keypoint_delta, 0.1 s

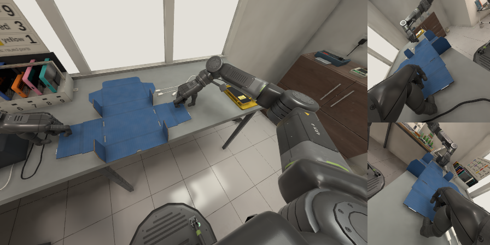R 39 425 423, -16 98 -7, -90 -17 -41, 26, tips 17 19 106, 16 75 108, 6 44 75, -10 40 66, -22 39 60. L -405 426 222, 16 98 7, -90 17 -41, 26, tips 16 -18 106, 16 -75 107, 6 -44 74, -10 -40 66, -21 -39 60. Base. Head -24 40. Camera 447, 7 79 61, 100 -9 0

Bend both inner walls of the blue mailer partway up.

R499508499496499499504501502t499501500i500500500m500500500r500500499l500499500 L501509501503498501495500498t500500500i500500500m500500501r500500500l500500500 B500500500
